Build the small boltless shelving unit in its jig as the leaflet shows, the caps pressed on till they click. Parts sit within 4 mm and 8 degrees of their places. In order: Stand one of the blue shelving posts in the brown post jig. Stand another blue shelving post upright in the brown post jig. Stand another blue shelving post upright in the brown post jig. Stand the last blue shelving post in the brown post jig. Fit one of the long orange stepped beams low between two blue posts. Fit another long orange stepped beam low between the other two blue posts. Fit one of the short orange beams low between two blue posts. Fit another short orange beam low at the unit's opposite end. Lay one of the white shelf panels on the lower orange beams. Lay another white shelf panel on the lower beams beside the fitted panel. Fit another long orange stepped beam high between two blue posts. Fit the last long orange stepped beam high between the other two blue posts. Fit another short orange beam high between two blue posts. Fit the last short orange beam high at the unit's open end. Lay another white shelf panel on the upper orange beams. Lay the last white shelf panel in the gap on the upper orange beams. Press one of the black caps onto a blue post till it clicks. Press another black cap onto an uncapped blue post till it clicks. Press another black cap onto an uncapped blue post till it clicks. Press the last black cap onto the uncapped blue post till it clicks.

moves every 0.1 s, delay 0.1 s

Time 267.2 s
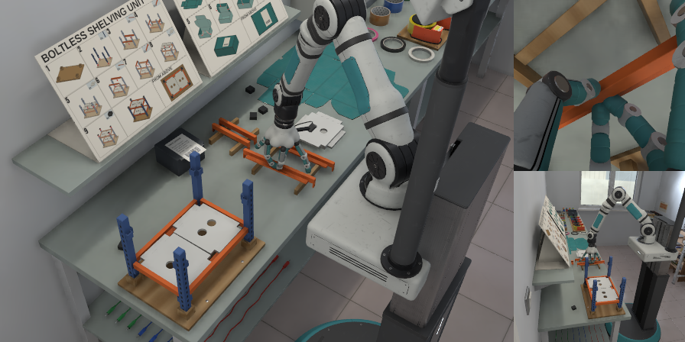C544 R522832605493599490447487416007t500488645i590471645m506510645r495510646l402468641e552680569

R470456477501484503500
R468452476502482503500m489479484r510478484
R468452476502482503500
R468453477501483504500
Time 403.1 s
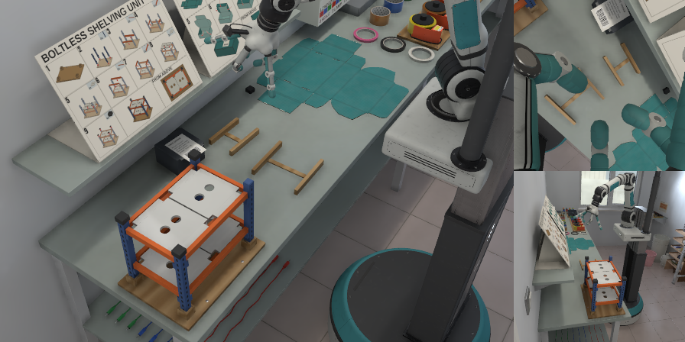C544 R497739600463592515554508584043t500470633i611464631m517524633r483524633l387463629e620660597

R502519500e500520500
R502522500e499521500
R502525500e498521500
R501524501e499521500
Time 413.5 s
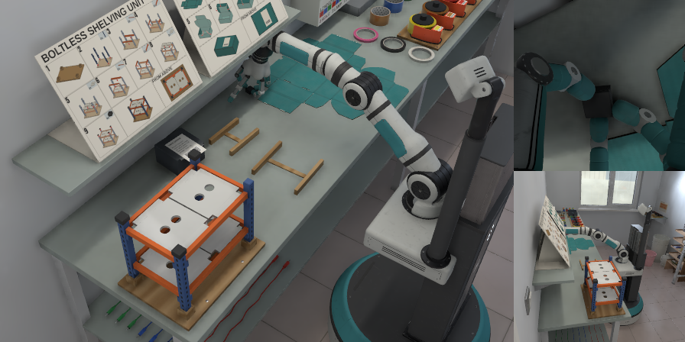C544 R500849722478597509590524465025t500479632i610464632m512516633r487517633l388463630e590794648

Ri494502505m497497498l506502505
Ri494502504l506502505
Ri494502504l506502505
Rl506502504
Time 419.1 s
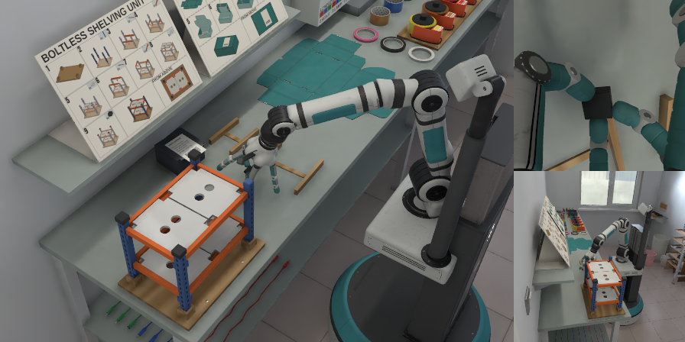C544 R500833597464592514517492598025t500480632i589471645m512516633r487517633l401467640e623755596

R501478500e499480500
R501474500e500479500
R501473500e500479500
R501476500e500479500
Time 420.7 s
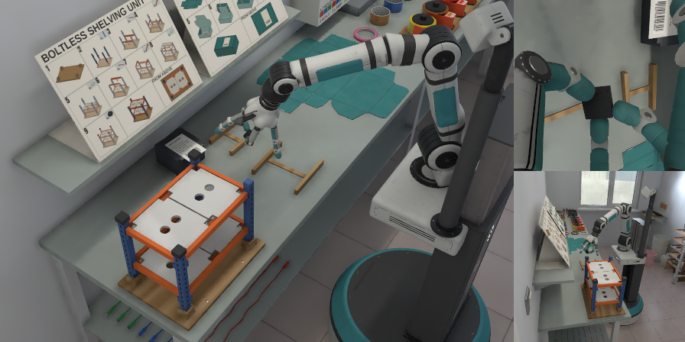C544 R500796597464592514517492598025t500480632i589471645m512516633r488517632l401467640e623719596

R501478500e499479500
R501477501e499479500
R501478501e500479500
R502478501e500479500
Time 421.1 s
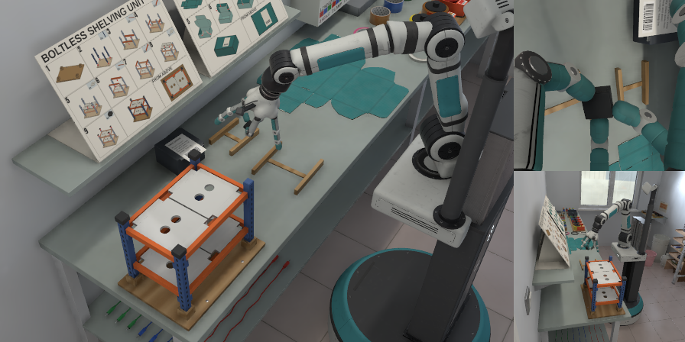C544 R500786597464592514517492598025t500480632i589471645m512516633r488517632l401467640e623709596

R502478500e499479500
R501477500e499479500
R501478500e499479500
R501479500e499479500
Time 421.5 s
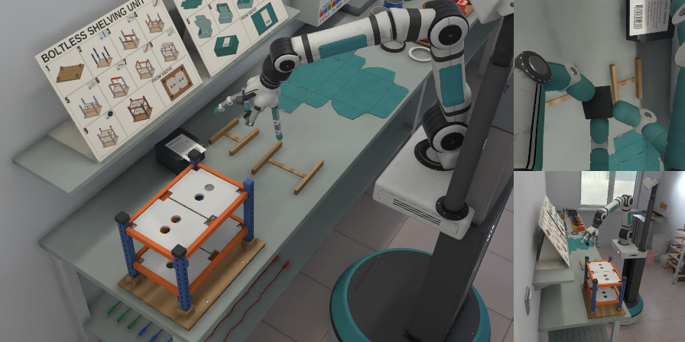C544 R500778597464592514517492598025t500480632i589471645m512516633r488517632l401467640e623703596

R502481501e499479500
R502485501e498480500
R502490501e499486500
R501495500t500505497r504494496
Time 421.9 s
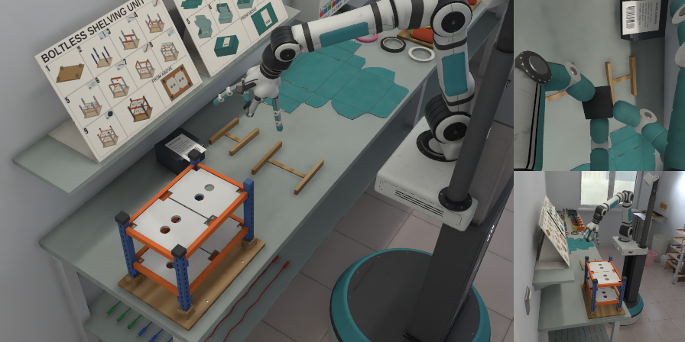C544 R500770597464592514517492598025t500480632i589471645m512516633r488517632l401467640e623692596

hold
hold
hold
R502497484497499498500
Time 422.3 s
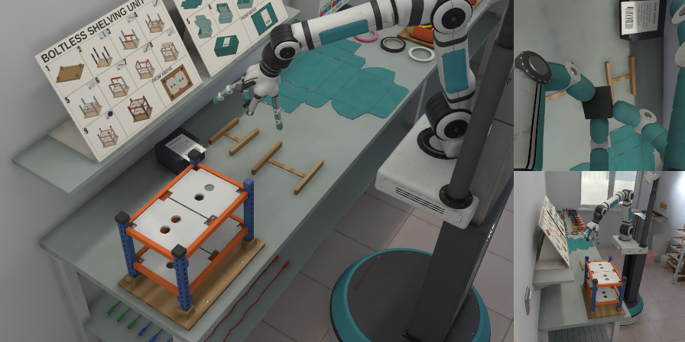C544 R500770597464592514517492598025t500480632i589471645m512516633r488517633l401467640e622692596

R501497467494499495500
R499498452492499492500
R499499444491499491500
R499499440490499491500
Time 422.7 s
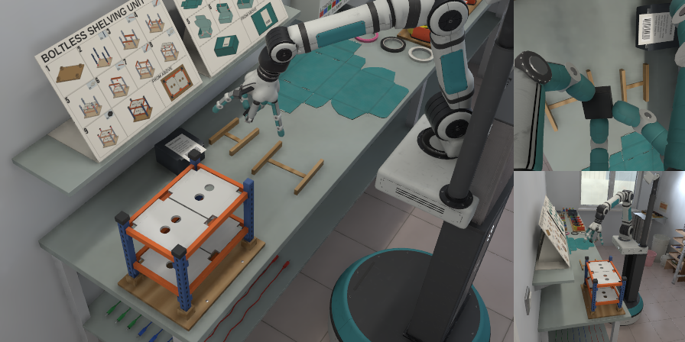C544 R500770581472596506516499599025t500480632i589471645m512516633r488517633l400467640e616694593

R500498440490499491500
R500499440489498491500
R499501441489499491500
R499507444490499491500
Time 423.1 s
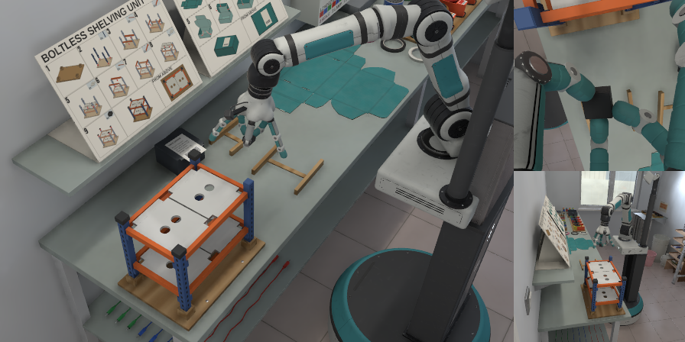C544 R500770558483598493515509598025t500480632i589471645m512516633r488517633l400467640e608698589

R500512450491499492500
R501519467494499495500
R501522485496499498500
R501515496498500500500
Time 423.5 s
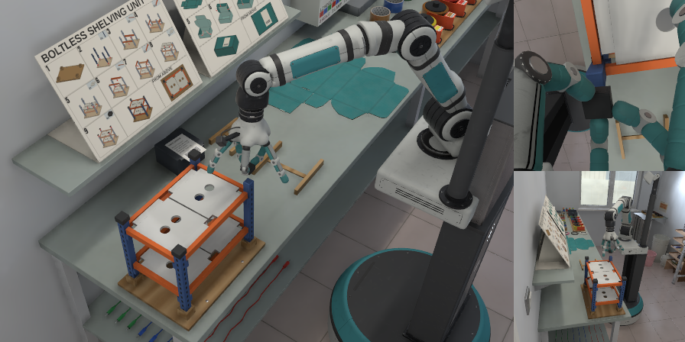C544 R499775537495598482515519597025t500480632i589471645m512516633r488517633l400467640e599703583

hold
hold
hold
hold
R502500501498499500500
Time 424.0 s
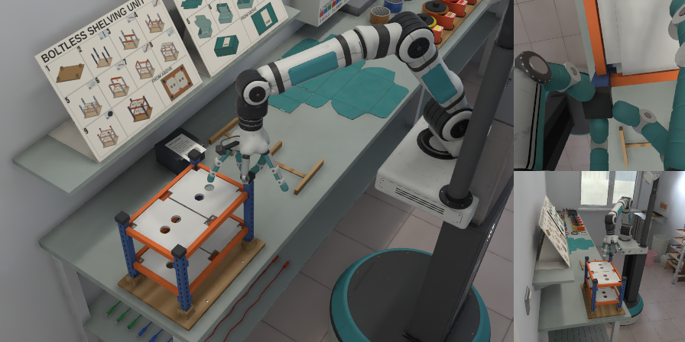C544 R499779536495598480515520597025t500480632i589471645m512516633r488517633l400467640e598704582

R502501501496498499500
R501502501496498499500
R501503501
R502503500
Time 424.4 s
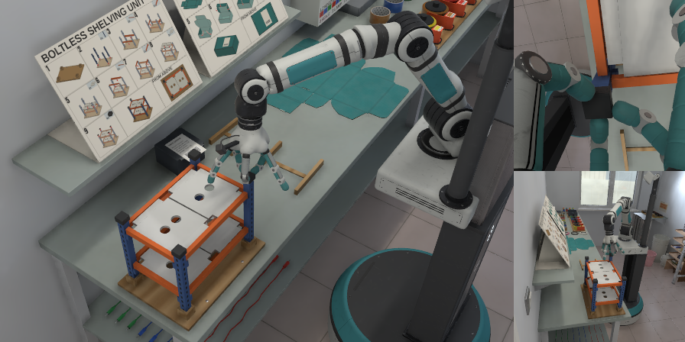C544 R499780536497597476513524596025t500480632i589471645m512516633r488517633l400467640e598704583

R502503500
R502504500
R502505500
R501505500
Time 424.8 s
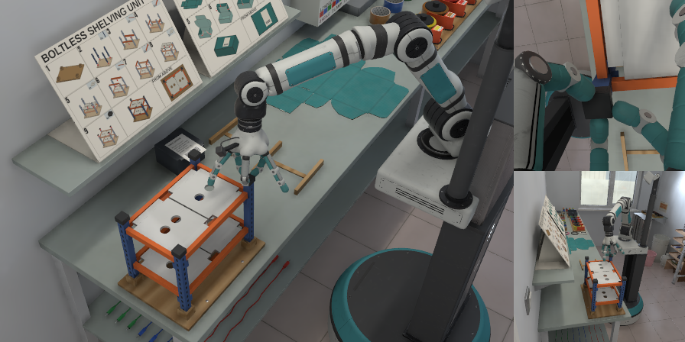C544 R499782536497597476513524596025t500480632i589471645m512516633r488517633l400467640e597704583

R501504500
R502504501
R502503501
hold
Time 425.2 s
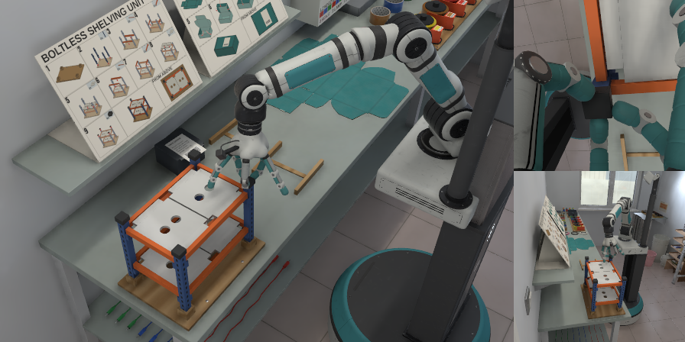C544 R499784536497597476513524596025t500479633i589471645m512516633r487517632l400467640e597704583

R501503500t500505496m497499499r503495497
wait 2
R501500500t500504497m498500499r502497498
R501497500t500501500m499500500r501499500
R501496500t500499500m501500500r500501500
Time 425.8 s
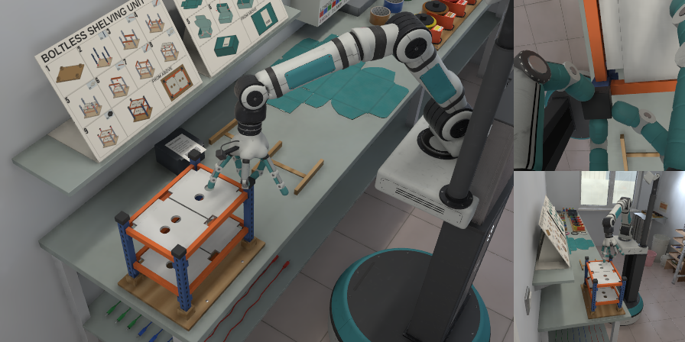C544 R499784536497597476513524596025t500479632i589471645m512516632r487517632l400467640e597705583

R502495501m501501500
R502494501t500498500r499501500
R502492501t500498500m501502500r499501500
R501489500t500496500i507498497m503504500r498503500l496499497
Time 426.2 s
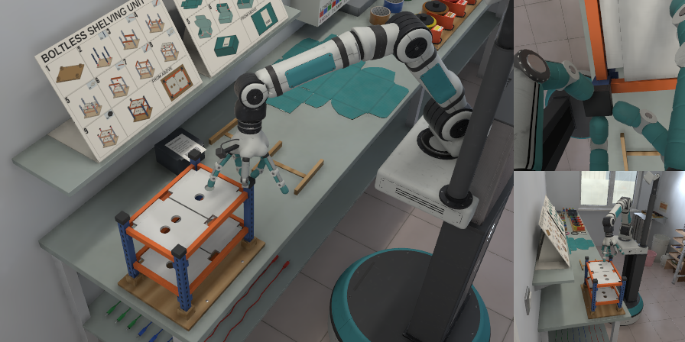C544 R499782536497597476513524596028t500477632i589471645m513517632r486518632l400467640e597704583

R501487500t500494500i515495491m504507500r496506500l492497494
R502486500i516495490r497505500l492497494
R503483499i513495491l495498496
R511473494i510496492l496499496
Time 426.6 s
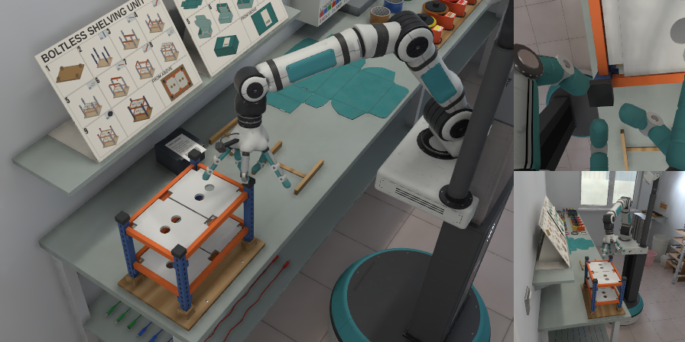C544 R499776536497597476513524596040t500472632i605466636m516523632r483523632l394465635e598704583

R519465488i507497494l495499495
R521463487l494498494
R518469489i503499497
R511482494
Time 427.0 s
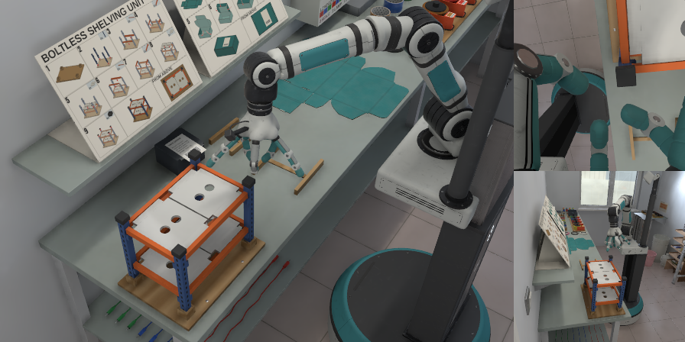C544 R507762531496597476513524596041t500471632i612464630m517523632r483523632l389464630e604700583

R504494498l498500499
hold
hold
hold
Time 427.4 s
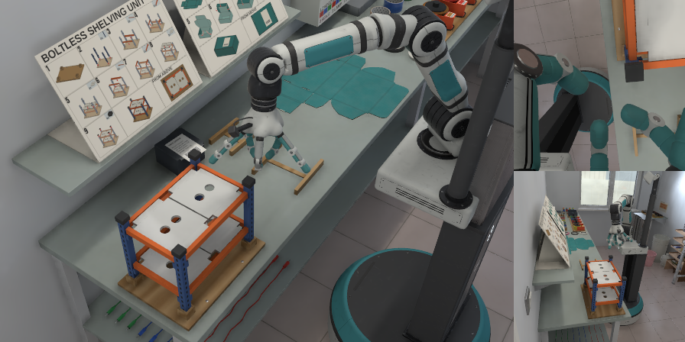C544 R507761530497597476513524596041t500471632i613463629m517523632r483523632l387463629e605700583

hold
hold
hold
hold
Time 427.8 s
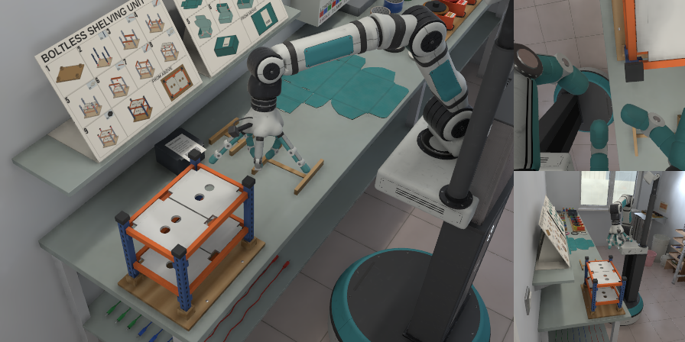C544 R507761530497597476513524596041t500471632i613463629m517523632r483523632l387464629e605700583

hold
hold
hold
